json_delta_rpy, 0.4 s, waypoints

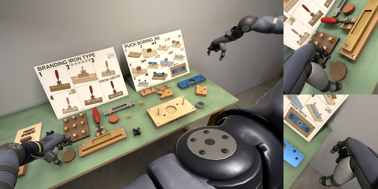R 536 -400 1033, 0 0 -100, 100 5 0, 47, tips 15 5 124, 15 89 126, 6 44 74, -10 40 66, -22 39 60. L 455 539 919, 0 0 -100, -82 57 0, 47, tips 15 -4 125, 15 -89 126, 6 -43 74, -10 -40 66, -21 -39 60. Base. Camera 45 340 1454, 68 -30 -67, -48 -88 -9

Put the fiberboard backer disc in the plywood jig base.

{"right": {"position": {"x": 0.1, "y": 0.0, "z": -0.1}, "grip": 0.48, "thumb": {"thumb_x": -0.8, "thumb_y": -0.1, "thumb_z": 0.3}, "index": {"index_x": 0.1, "index_y": 0.4, "index_z": 0.2}, "middle": {"middle_x": 0.0, "middle_y": 0.0, "middle_z": 0.1}, "ring": {"ring_x": 0.0, "ring_y": 0.0, "ring_z": -0.1}, "little": {"little_x": -0.2, "little_y": 0.0, "little_z": -0.3}}, "left": {"position": {"x": 0.4, "y": -1.9, "z": -27.7}, "rotation": {"roll": -0.1, "pitch": 0.4, "yaw": -0.1}, "thumb": {"thumb_x": 0.0, "thumb_y": -2.0, "thumb_z": 0.0}, "index": {"index_x": 0.0, "index_y": 1.0, "index_z": 0.0}, "middle": {"middle_x": 0.0, "middle_y": 0.0, "middle_z": -0.1}, "ring": {"ring_x": 0.0, "ring_y": -0.3, "ring_z": 0.0}, "little": {"little_x": 0.4, "little_y": 0.7, "little_z": 0.3}}, "base": {"forward": 0.1, "left": 0.0, "turn_left": 0.0}}
